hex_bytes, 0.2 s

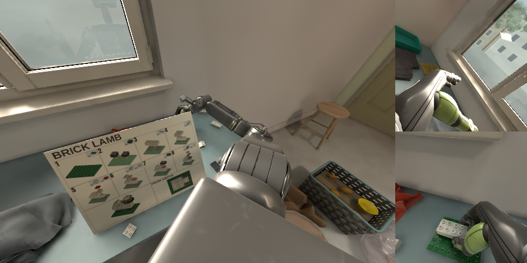R -123 496 597, -48 84 -26, -45 1 89, 14, tips 15 27 124, 16 67 125, 6 44 63, -10 42 56, -22 42 51. L -525 197 -4, -13 12 98, 99 2 13, 96, tips 15 12 123, 21 -106 124, 4 -106 125, -13 -107 122, -28 -104 102. Head -59 44. Camera 1284, 0 70 72, 100 0 0

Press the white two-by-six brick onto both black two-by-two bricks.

7E180182B800800800FF0800800800800800800800800800800800800800800800800800800800800800000800800800800800800800800800800800800800800800800800
